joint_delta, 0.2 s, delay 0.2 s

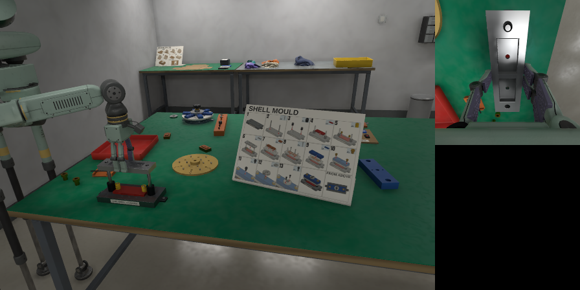R joints 67 100 -82 105 -77 95 40, 696 -109 138, -1 1 -100, -2 -100 -1, 58. Torso joints 608. Base. Camera 1216 -896 552, -22 90 -38, 97 22 -5

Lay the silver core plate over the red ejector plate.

R502477468514469474505490 B500500500
